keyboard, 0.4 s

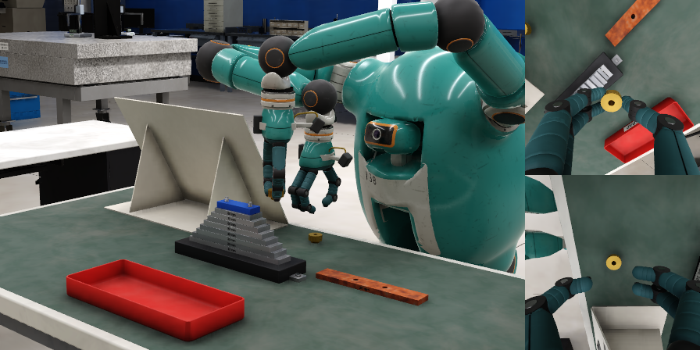R 116 429 1640, 0 100 1, -65 1 -76, 48, tips 0 -33 129, 12 31 131, -12 32 131. L 27 334 1412, -1 100 0, 7 0 -100, 18, tips 0 19 145, 12 -17 146, -12 -17 146. Base. Camera 499, 0 21 98, 100 -1 0

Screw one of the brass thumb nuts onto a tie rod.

L> a39 r1 w57 q27 x15
